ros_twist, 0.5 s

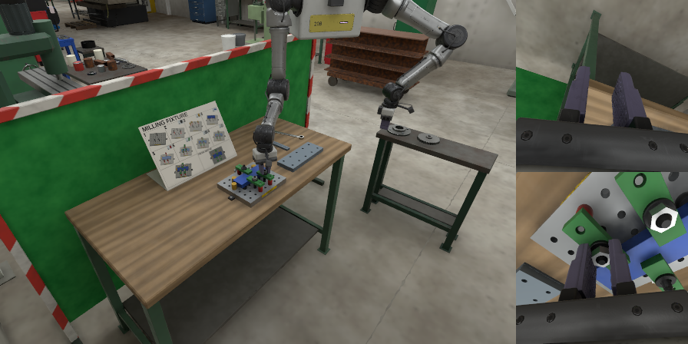R 414 -377 971, 1 0 -100, 12 -99 0, 18. L 250 280 1040, 0 0 -100, 79 -62 0, 28. Base. Camera 1518 -625 1739, -81 16 -57, 20 98 -1

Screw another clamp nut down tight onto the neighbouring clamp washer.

right_twist: {linear: {x: 0.000, y: 0.000, z: -0.001}, angular: {x: 0.01, y: 0.00, z: -0.52}}
right_gripper: {position: 0.033}
left_twist: {linear: {x: 0.000, y: 0.000, z: 0.000}, angular: {x: 0.00, y: 0.00, z: 0.00}}
left_gripper: {position: 0.028}
cmd_vel: {linear: {x: 0.000, y: 0.000}, angular: {z: 0.000}}
